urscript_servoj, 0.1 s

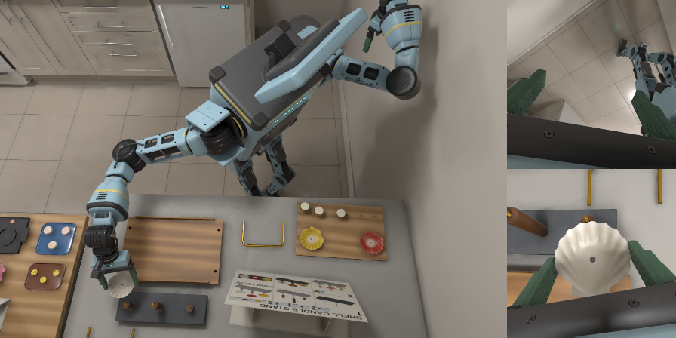R joints 129 137 -98 93 -100 66 -12, 120 -795 143, 46 -30 -84, -54 -84 1, 89. L joints 117 4 49 131 53 110 34, 130 477 374, -1 0 -100, 0 -100 0, 110. Torso joints 483. Base. Camera 591 -582 1378, -34 30 -89, 69 73 -2
servoj([2.2473, 2.3979, -1.7177, 1.6262, -1.7464, 1.1492, -0.2175]) # right
rq_move(48) # right
servoj([2.0430, 0.0737, 0.8597, 2.2783, 0.9220, 1.9202, 0.5911]) # left
rq_move(0) # left
set_torso([0.483])
set_base([0.000, 0.000, 0.0000])

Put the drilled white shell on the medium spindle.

servoj([2.2815, 2.3197, -1.7472, 1.5560, -1.7684, 1.1456, -0.1953]) # right
rq_move(55) # right
servoj([2.0410, 0.0727, 0.8604, 2.2788, 0.9229, 1.9204, 0.5922]) # left
set_base([0.000, 0.000, 0.0001])
